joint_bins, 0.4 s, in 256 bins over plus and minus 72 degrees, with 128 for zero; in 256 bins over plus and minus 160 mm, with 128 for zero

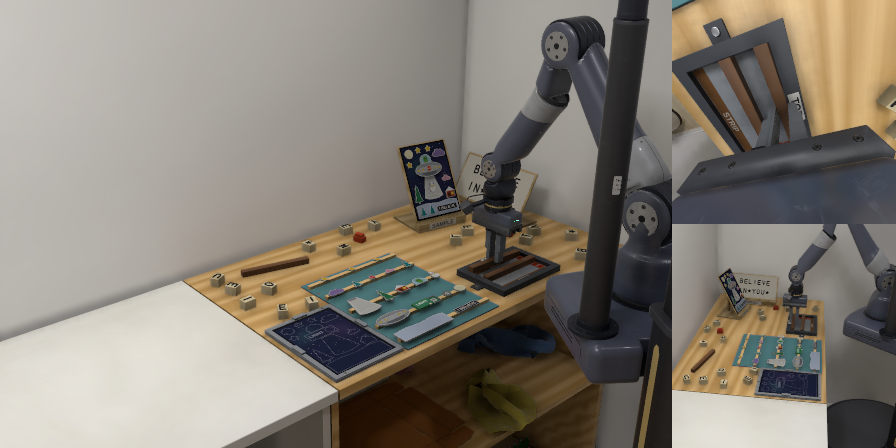R joints -33 45 101 0 34 87, 396 219 31, 0 0 -100, 81 59 0, 15. Torso joints 516. Base. Camera -1289 672 844, 92 -4 -39, -5 -100 -1

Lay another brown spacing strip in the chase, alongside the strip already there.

128 128 128 128 127 127 25 128 128 128 128
